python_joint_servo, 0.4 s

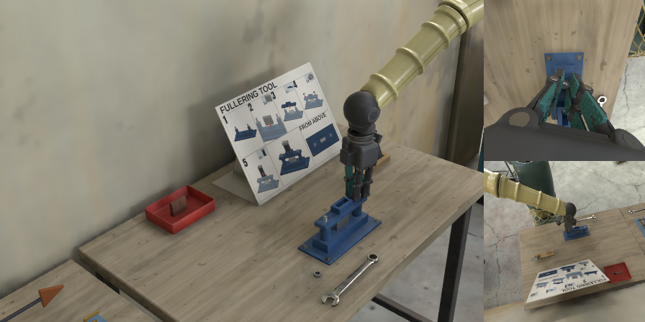R joints 140 15 48 107 -45 -60 4, 648 36 107, 0 0 -100, -84 54 0, 13. Torso joints 455. Base. Camera 223 1330 988, 44 -74 -50, -87 -48 -5
arm.servo_j([2.437, 0.253, 0.831, 1.872, -0.777, -1.049, 0.067])
arm.gripper.move(0.013)
torso.move(0.455)
base.move(0.000, 0.000, 0.000)

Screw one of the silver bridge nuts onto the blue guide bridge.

arm.servo_j([2.563, 0.118, 0.660, 1.872, -0.550, -0.928, 0.773])
arm.gripper.move(0.007)
